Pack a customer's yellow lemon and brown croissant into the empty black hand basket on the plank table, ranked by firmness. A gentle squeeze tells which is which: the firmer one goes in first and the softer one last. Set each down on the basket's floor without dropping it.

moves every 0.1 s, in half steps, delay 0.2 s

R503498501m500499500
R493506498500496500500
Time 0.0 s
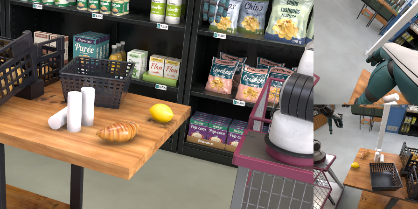C520 R549547564500600500466500406096t515488623i521606624m504606625r487607622e647514605

R479518492500488500500t500501500i500499500m500499500r500499500
R460536485500478500500t500503501i500498501r500498500
R442554480500472500500t500509502i500495501m500497500
R430564478500466500500t500507502
R428566476501464502500t500503501i500498501r500499500
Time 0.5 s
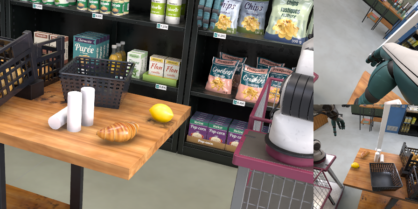C520 R541554561501600500480500402096t515492624i521603625m504605625r488605622e635513609

R429566474499464503500t500497499i500501500m500499500r500498500
R427568473499464503500t500497499m500499500r500499500
R427568474501464502500t500501500i500498500r500498500
R430566476501464502500t500507501i500498500m500498500r500497500
R427568474501464502500t500502500i500505498m500499500
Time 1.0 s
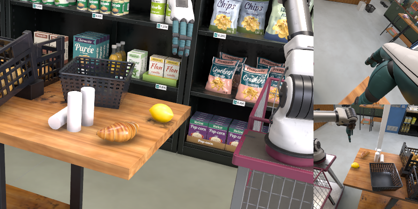C520 R522571554500600500510500400092t515493624i521598626m504602625r488603622e608516615

R428566476500466500500t500506501i500504499m500498500r500497500
R427566474500464500500t500498499i500504498m500497500
R427566474501464502500t500499499m500496500r500498500
R429566474501464502500
R430564476501466502500i500504498r500498500
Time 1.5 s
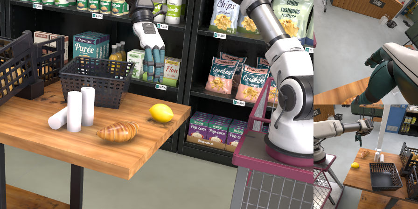C520 R502590548501600500542500409085t515498625i521596627m504599625r488599622e574528616

R439556479501470502500m500499500
R458540486501478502500
R477522493500488500500t500504501i501507498m500499500
Rt500509501i500504499m500498500
R500498500t500499500i500503498m500500501
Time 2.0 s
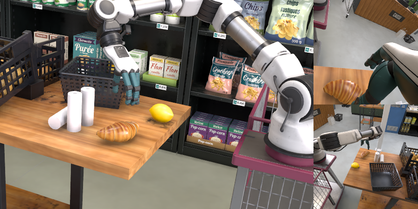C520 R487605542500600500564500423084t515497624i520595627m504596625r488597622e548544610

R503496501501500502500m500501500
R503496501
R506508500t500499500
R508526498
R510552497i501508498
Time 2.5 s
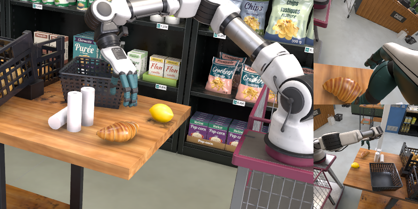C520 R486605542500600500565500424083t515497624i520595627m504597625r488597622e547545609

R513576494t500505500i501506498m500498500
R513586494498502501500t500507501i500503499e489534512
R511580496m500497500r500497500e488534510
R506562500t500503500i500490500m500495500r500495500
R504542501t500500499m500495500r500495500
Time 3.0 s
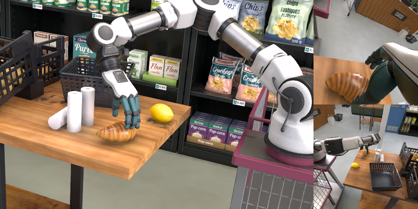C520 R488623540500600500564500423080t515503625i521600626m504595625r488597622e545551611

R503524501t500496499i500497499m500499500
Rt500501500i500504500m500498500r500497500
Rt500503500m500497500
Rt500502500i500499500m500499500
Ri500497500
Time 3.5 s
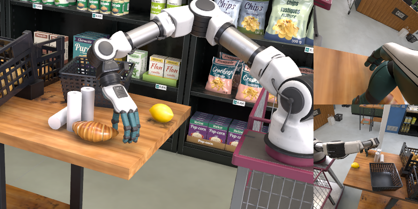C520 R488632540500600500564500423074t515503625i521594626m504590625r488590622e543556613

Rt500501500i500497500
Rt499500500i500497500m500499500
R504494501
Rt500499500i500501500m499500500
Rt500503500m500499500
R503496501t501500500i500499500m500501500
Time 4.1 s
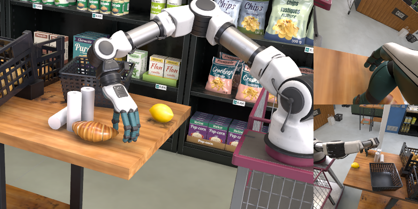C520 R489632540500600500564500423070t515505625i521591626m504589625r488589622e543556613

Rt500502500i500500499m500499500
R503494501t500498500i500498499m500501500
R501478502500502500500
R496458501500508500500t500497500i500501500m500502500r500502500
R482444497500524500500
R466440492500542500500t500497500i500503500m500503500r500503500
R458448492500552500500
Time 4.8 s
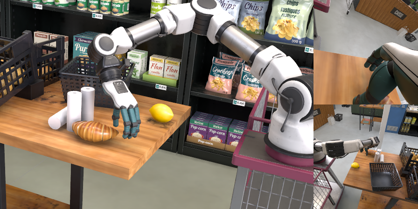C520 R488626540500600500560500420071t515504625i521590625m504590625r488590622e545552612

R458460492500556500500t500497500i500503500m500503500r500503500
R456468493501558502500
R455472491501556502500t500497500i500503500m500503500r500503500
R457476490499556503500e513460481
R459480490499554503500t500498500i500502500m500502500r500502500
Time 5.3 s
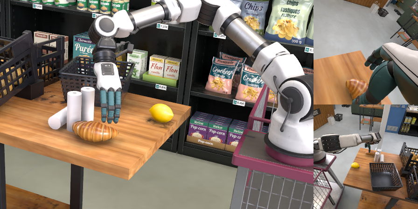C520 R476615538500600501516500401079t515500625i521594625m504594625r488594622e549543610

R467484494499544503500
R475488495500532500500
R489492499500518500500
hold
hold
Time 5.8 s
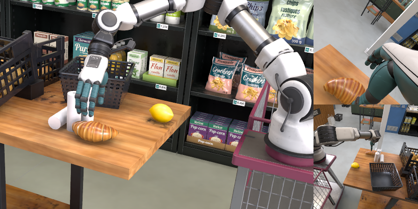C520 R466612535501600500477500403084t515498625i521597625m504596625r488596622e551535605

hold
hold
R504520501501498502500
R506546500500496500500
R506570498500496500500
R504580501500496500500t500504500i500494500m500495500r500495500
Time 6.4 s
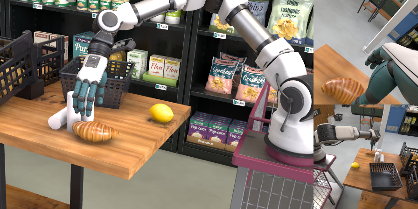C520 R467615536500600500476500403084t515498625i521597625m504596625r488596622e550537606

R504568501
R504544501t500504500i500494500m500495500r500495500
R503520501t500503500m500497500r500497500
Rt500501500m500499500
Rt500502500i500498500m500499500
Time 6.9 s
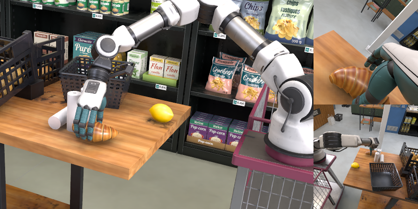C520 R467632535500600500479500402073t515502625i521590625m504590625r488591622e546545609

Rt500502500
Ri500498500m500499500r500494500
Rt500502500i500498500m500499500r500493500
Rt500502500m500498500
Rt500502500r500497500
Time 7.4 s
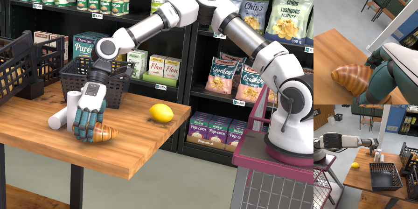C520 R467632535500600500478500402069t515504625i521587625m504589625r488586622e546545609

Rt500502500i500498500m500498500
Rt500502500r500498500
Rt500502500i500498500
Rt500502500m500498500r500498500
Rt500502500i500498500
Rt500503500r500498500
Rm500499500
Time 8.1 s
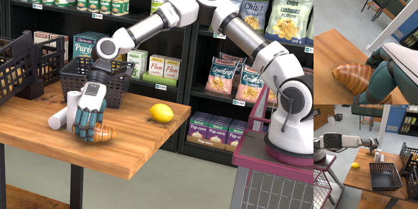C520 R467632535500600500478500402063t515507625i521584625m504585625r488581622e546545609

Ri500498500m500499500
Rt500503500
Rm500499500
Rm500499500
hold
Rt500503500i500498500m500499500
Rt500505500i500497500m500498500
Rt500510500i500495500m500497500
Rt500512499i500493499m500497499r500498500
hold
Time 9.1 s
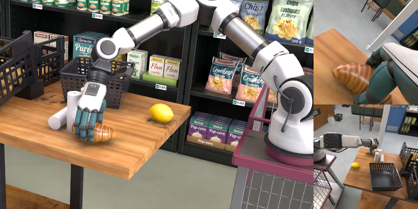C520 R467632535500600500478500402059t515509625i521582625m504582625r488580622e546545609

Rt500512499i500492499m500496499r500497500
Ri500492500m500495500
Rt500511499r500497499
Rr500497499
hold
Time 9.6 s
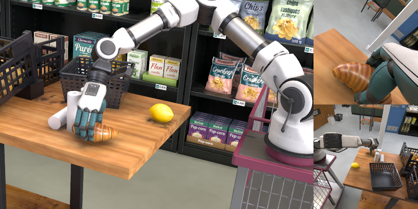C520 R467632535500600500478500402053t515512624i521579625m504580625r488578622e546545609

hold
Rt500508500i500496500m500498500
Rt500502500i500499500m500499500r500499500
Rt500498500i500501500m500501500r500501500
Rt500496500i500503500m500504500r500504500
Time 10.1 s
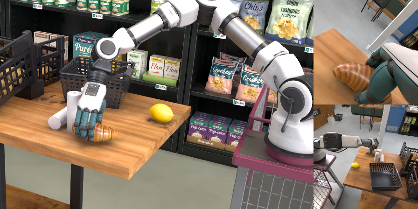C520 R467632535500600500478500402051t515513624i521578625m504579625r488577621e546545609

Rt500495500i500505500m500506500r500506500
Rt500490500i500511500m500510500r500512500
Rt500494500i500509500
Rr500506500
Ri500501500
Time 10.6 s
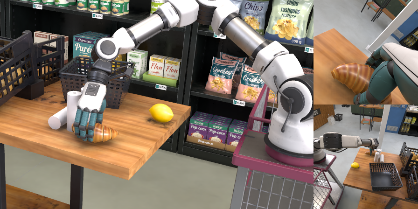C520 R467632535500600500478500402065t515506624i521585626m504586626r488585621e546545609

hold
hold
R505476503
R511454507r500501500
R529440525500502500500e541462510
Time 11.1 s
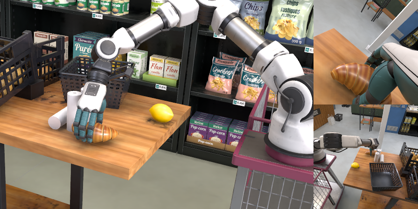C520 R467632535500600500478500402073t515503624i521590626m504590625r488591621e546544609

R547438544t500499500i500501500m500501500r500501500e562456523
R565448560498504501500e578460534
R573466567500504500500i500501500m500501500r500501500e584470541
R577476572500504500500i500501500m500501500e588478540
R578482574500504500500t500499500i500501500m500502500r500502500
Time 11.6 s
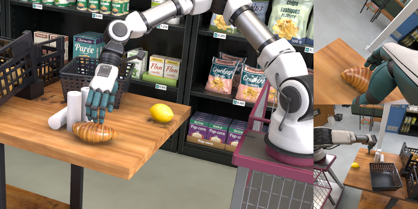C520 R476619544500600500477500403074t515502624i521591626m504591625r488592621e559536613

R578484574499504498500i500501500m500501500r500501500
R579484574499506498500t500498500i500502500m500501500r500501500
R579484574t500499500i500501500m500501500r500501500
R579484574500504500500t500499500i500501500
R578484574500504500500m500501500r500501500
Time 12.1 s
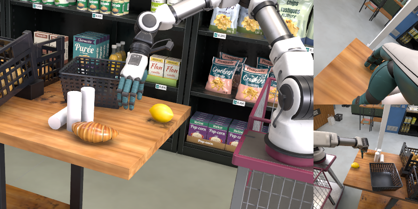C520 R498614564500600500472500404078t515500624i521593626m504593625r488593621e589530624

R574486569499506498500t500499500i500501500m500501500r500501500
R560488557
R542490539e546494498
R523494520e522492495
Re505496496
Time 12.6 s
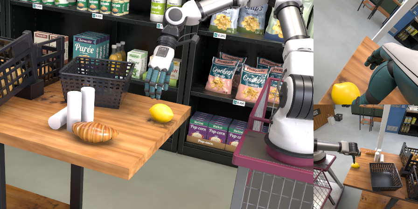C520 R516611581500600500468499405080t515499624i521594626m504594625r487595621e611529627

hold
hold
R499520498
R499546496
R499566496
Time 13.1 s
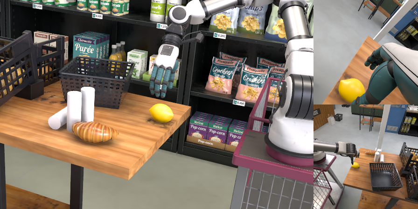C520 R517611583500600500468500405080t515499624i521594626m504594625r487595621e611529627

R499576498t500505500i500496500m500495500r500494500
R499562498
R502542499t500505500m500495500r500495500
R503520501t500504500i500497500m500497500
Rt500502500i500500499m500499500r500499500
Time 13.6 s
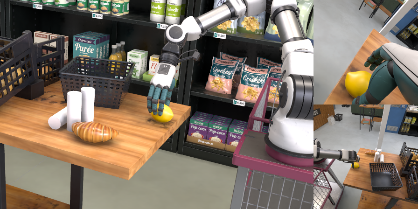C520 R516627582501600499468500405073t515503624i521591626m504590625r488590621e605536631

Rt500503500i500499500m500499500r500499500
R503498501
Rt500501500i500497500m500499500
hold
Rt500505500i500496500m500495500r500495500
Ri500495500
Rt500500501i500495500m500495500r500495500
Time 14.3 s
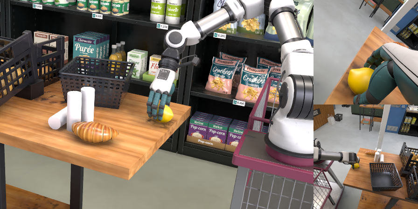C520 R516630582500600500468500405065t515507624i521587625m504587625r488588621e604537632

Rt500498500i500495500m500495500r500495500
Ri500495500m500495500r500495500
Rt500498500i500495500m500501500r500495500
Rt500499500i500495500m500502500r500495500
Ri500495500r500495500
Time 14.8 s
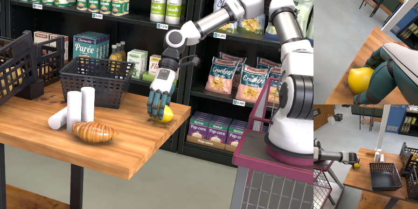C520 R516630582500600500468500405057t515507624i521578625m504580626r488578621e604537632

Rt500501500i501500500m500499500r500497500
Rt500504500i500500499
Rr500501500
Ri500499500m500499499r500499500
Rm500498500r500499500
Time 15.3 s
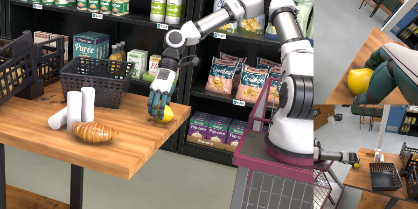C520 R516630582500600500468500405057t515507624i521576625m504581626r488574622e604537632

Ri500498500m500499500r500499500
Rm500499500
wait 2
Rt500507500i500496500m500499500r500498500
Rt500512500i500494500m500497500
Rt500512499i500494499
Rt500513499i500493499m500496499r500497499
Ri499492499
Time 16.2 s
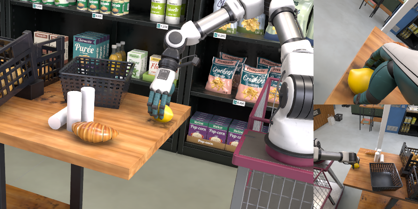C520 R516630582500600500468500405053t515509625i521575625m504579625r487574622e604537632

hold
hold
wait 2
R503478501
R501456502t500510500i500494499
R495430510501502502500
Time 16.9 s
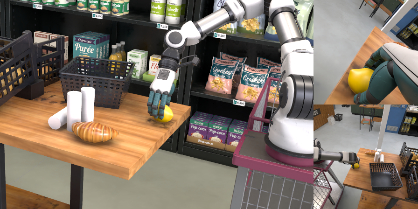C520 R516629582500600500468500405052t515509624i521574625m504578625r487573621e605537632

R486412521500504500500m500498500
R473406536500508500500r501499500
R459412550500510500500t499510499i500495499
R447424567500512500500
R440438575500514500500
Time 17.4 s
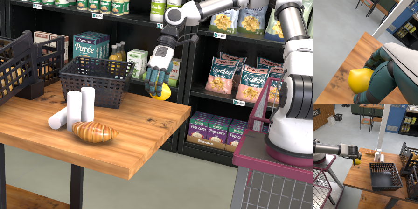C520 R511609589500600500464500407052t515509625i521574625m504578625r488574621e608530628

R436454578500516500500e460504498
R435462581500516500500e452508500
R432466584500516500500
R432470584503516501500
R432474584503516501500r500498500
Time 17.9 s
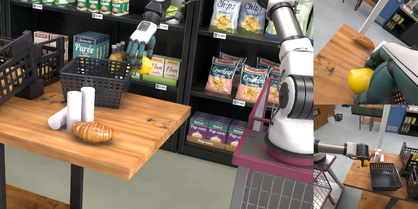C520 R493597610500600499451499413052t514509624i521574625m504578625r488574622e597532628

R432478584503516501500
R434484583500518500500
R435492581500518500500
R452510561503514501500t501509500
R470522539503512501500
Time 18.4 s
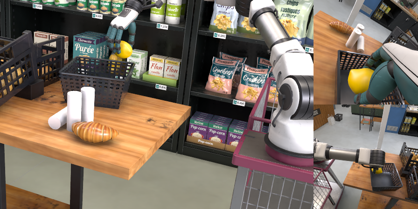C520 R475592632501600499438500421052t514509624i521574625m504578625r488574622e580541629

R489516518
R497504505
hold
hold
R504516492
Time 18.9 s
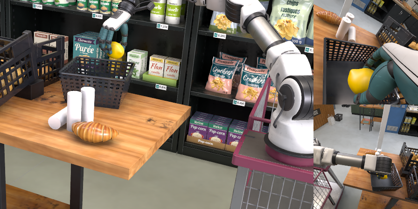C520 R470596637500600500434500425053t515509624i521574625m504578625r488573622e576545629

R504538486
R503568491e504518511
R503590497
R504600501
R504594501
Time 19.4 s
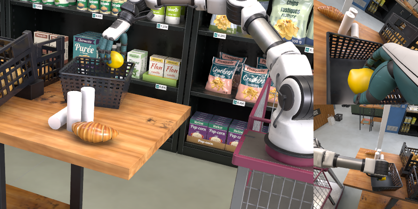C520 R470610635500600500434500425053t515509624i521574625m504578625r488573622e577549632

R503574501
R502554499
R502534499
R503522501
R503510501t499510499
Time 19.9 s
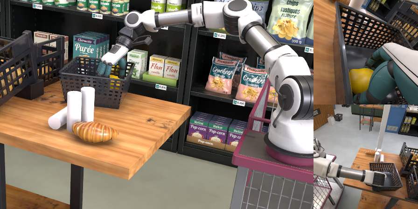C520 R470629635500600500434500425053t515509624i521574625m504578625r488573622e577558636

hold
hold
Rt500505500i500497500m500499500r500499500
Rt500500501i500499500m500499500r500499500
Rt500498500i500502500m500502500r500502500
Rt500496500i500504500m500505500r500505500
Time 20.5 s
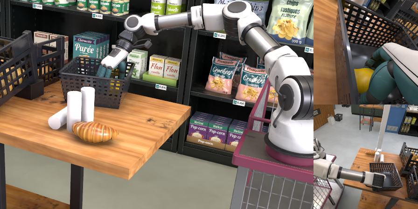C520 R470630635500600500434500425053t515509624i521574625m504578625r488573622e577558636

Rt500493500i500514500m500511500r500515500
Rt500496500m500509500r500514500
Rt500501500i500508500m500505500
Rr500502500
Rt500503500
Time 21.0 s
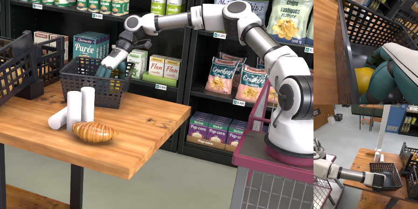C520 R470630635500600500434500425071t515501624i521587626m504588625r487587622e577558636

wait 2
R502474499
R502448499
R503420491e501458483
R502406479500498500500t500499500r500501500e499450477
R500404458500494500500e498448473
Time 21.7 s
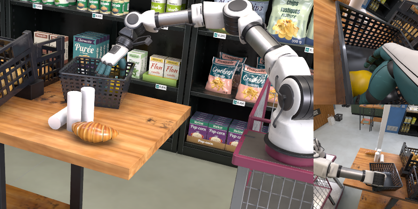C520 R470623634500600500434500425069t515505624i521589626m504589625r487589622e577553634

R499412442500492500500i500501500m500501500r500502500
R500428418500490500500t500499500
R500448406500488500500t500498500i500502500m500502500
R498466398498486501500
R496476394498486501500t500498500i500502500m500502500r500502500
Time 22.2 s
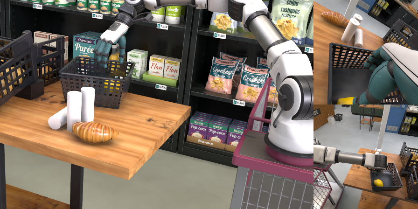C520 R470603621500600501439501421070t515504624i521589626m504589625r487590622e578542628

R498488392500486500500
R499492389500486500500t500498500i500502500m500502500r500502500e479476473
R499496389498486501500e475480472
R498494392498486501500t500498500i500502500m500502500r500502500
R498496392498486501500
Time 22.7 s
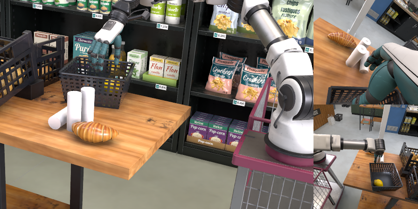C520 R469598590500600501450501413076t515501624i521592626m504592625r487593622e573534620

R498494392500486500500t500498500i500502500m500502500
R498496392500486500500t500499500
R498500392498486501500t500499500m500502500r500502499
R498506394498484501500
R498514392498484501500t500499500i500501500r500502500e451502463
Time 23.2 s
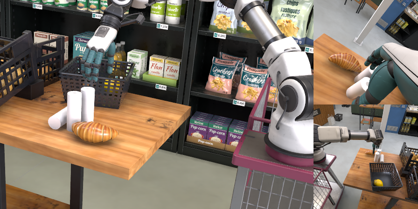C520 R467598561500600501462501408081t515499624i521595626m504595625r487594622e564531613

R499532404500484500500
R500548418500484500500
R500554446498488501500
R502546479499492503500
R503528497
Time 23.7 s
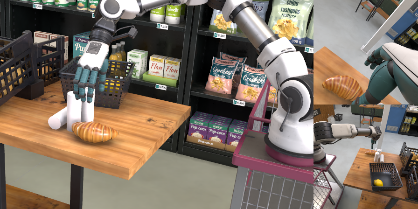C520 R466607536501600500476500403083t515498624i521596626m504596625r487597622e552535606

hold
R503496501500500500500
hold
R503500501
R504520501
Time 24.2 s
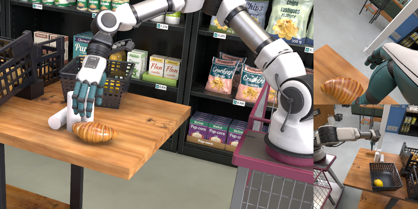C520 R466612534500600500478500402083t515498624i521596626m504596625r487597622e550537606

R506544500
R506568500500498500500
R504578501t500505500i500496500m500495500r500496500
R504564501
R504544501t500505500i500496500m500495500r500496500
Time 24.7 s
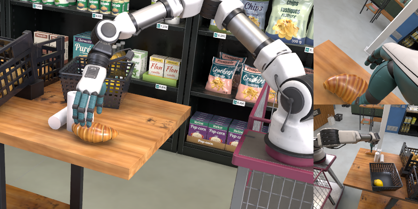C520 R467624534500600500479500402083t515498624i521596626m504595625r487597622e547543608

R503520501t500503500i500496500m500497500r500496500
Rt500503500i500499500m500499500
Rt500503500i500499500m500499500
Rt500503500r500499500
R503496501m500499500
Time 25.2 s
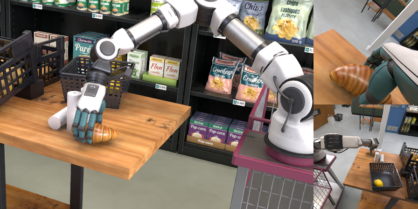C520 R467632534500600500479500402070t515504624i521590626m504589625r487590622e545546609

Rt500499500i500499500
hold
Rt500503500i500498500m500496500r500497500
Rt500505500i500496500m500495500r500495500
Ri500496500m500495500r500495500
